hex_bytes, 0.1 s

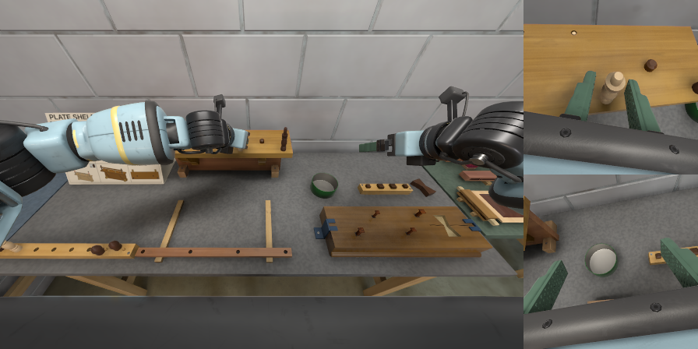R 323 283 363, -6 67 74, 100 0 8, 110. L -73 339 472, 21 64 74, 96 1 -29, 35. Base. Head 0 47. Camera 1399, 0 73 68, 100 0 0

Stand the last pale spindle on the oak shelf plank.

8008008008008008000008147FB767800800800AE0800800800800800
